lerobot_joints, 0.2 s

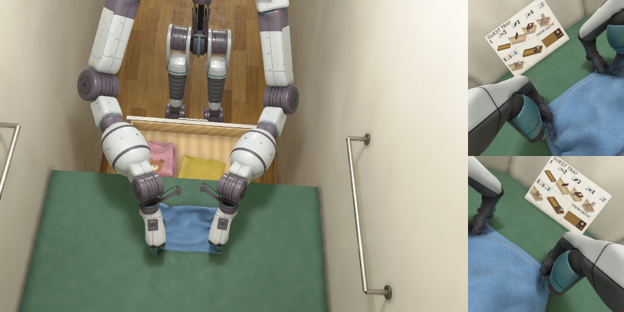R joints 45 20 -43 75 20 -60 31, 807 -89 821, 2 2 -100, 99 11 3, 8, tips 21 39 153, 30 63 155, 6 72 154. L joints 38 17 -32 79 16 -63 24, 790 111 822, 2 -2 -100, -99 10 -2, 11, tips 21 -30 154, 30 -59 154, 6 -64 155. Torso joints 569. Base. Camera 1249 18 2385, -46 9 -88, -2 99 11
{"right_j1.pos": 44.8, "right_j2.pos": 19.7, "right_j3.pos": -43.5, "right_j4.pos": 75.4, "right_j5.pos": 20.4, "right_j6.pos": -59.6, "right_j7.pos": 31.3, "right_grip.pos": 7, "right_thumb_x.pos": 21.0, "right_thumb_y.pos": 39.0, "right_thumb_z.pos": 153.0, "right_index_x.pos": 29.5, "right_index_y.pos": 63.2, "right_index_z.pos": 154.9, "right_middle_x.pos": 5.9, "right_middle_y.pos": 72.1, "right_middle_z.pos": 154.2, "left_j1.pos": 38.4, "left_j2.pos": 17.0, "left_j3.pos": -32.4, "left_j4.pos": 79.3, "left_j5.pos": 16.1, "left_j6.pos": -63.1, "left_j7.pos": 24.1, "left_grip.pos": 9, "left_thumb_x.pos": 20.9, "left_thumb_y.pos": -30.4, "left_thumb_z.pos": 153.6, "left_index_x.pos": 29.7, "left_index_y.pos": -59.1, "left_index_z.pos": 153.8, "left_middle_x.pos": 5.9, "left_middle_y.pos": -63.9, "left_middle_z.pos": 155.0, "t1.pos": 569.0, "forward.pos": 0.0, "left.pos": 0.0, "turn_left.pos": 0.0}

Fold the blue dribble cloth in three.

{"right_j1.pos": 44.9, "right_j2.pos": 19.6, "right_j3.pos": -43.4, "right_j4.pos": 75.2, "right_j5.pos": 20.5, "right_j6.pos": -59.6, "right_j7.pos": 31.2, "right_grip.pos": 0, "right_thumb_x.pos": 22.5, "right_thumb_y.pos": 53.9, "right_thumb_z.pos": 149.0, "right_index_x.pos": 29.5, "right_index_y.pos": 54.9, "right_index_z.pos": 150.8, "right_middle_x.pos": 5.9, "right_middle_y.pos": 66.5, "right_middle_z.pos": 152.2, "left_j1.pos": 38.3, "left_j2.pos": 16.9, "left_j3.pos": -32.4, "left_j4.pos": 79.1, "left_j5.pos": 15.8, "left_j6.pos": -62.4, "left_j7.pos": 24.1, "left_grip.pos": 0, "left_thumb_x.pos": 22.4, "left_thumb_y.pos": -44.9, "left_thumb_z.pos": 151.1, "left_index_x.pos": 29.2, "left_index_y.pos": -54.2, "left_index_z.pos": 151.8, "left_middle_x.pos": 5.9, "left_middle_y.pos": -61.5, "left_middle_z.pos": 153.0, "t1.pos": 568.3, "forward.pos": 0.0, "left.pos": 0.1, "turn_left.pos": 0.0}
